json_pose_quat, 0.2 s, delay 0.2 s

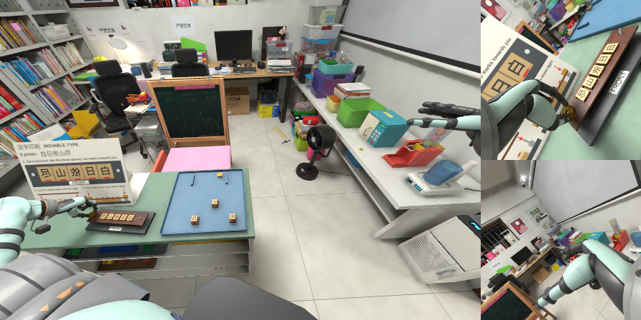R 510 -206 470, 51 85 -16, 86 -52 -3, 81, tips 13 -10 103, 18 89 104, 3 90 105. L 183 702 65, 0 0 -100, -100 2 0, 3, tips 8 -29 103, 20 -52 104, 6 -38 53. Base. Camera 111 29 641, 66 26 -70, 35 -94 -3
{"right": {"position": [0.510, -0.206, 0.470], "rotation": [0.327, -0.667, -0.367, -0.560], "gripper": 0.081, "thumb": [0.013, -0.010, 0.103], "index": [0.018, 0.089, 0.104], "middle": [0.003, 0.090, 0.105]}, "left": {"position": [0.183, 0.702, 0.065], "rotation": [0.001, -0.701, 0.713, -0.001], "gripper": 0.003, "thumb": [0.008, -0.029, 0.103], "index": [0.020, -0.052, 0.104], "middle": [0.006, -0.038, 0.053]}, "base": [0.000, 0.000, 0.000]}

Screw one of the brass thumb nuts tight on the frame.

{"right": {"position": [0.510, -0.205, 0.470]}, "left": {"position": [0.183, 0.701, 0.062], "rotation": [-0.002, -0.701, 0.713, 0.000], "gripper": 0.000, "thumb": [0.013, -0.028, 0.103], "index": [0.014, -0.051, 0.103], "middle": [0.006, -0.036, 0.059]}}
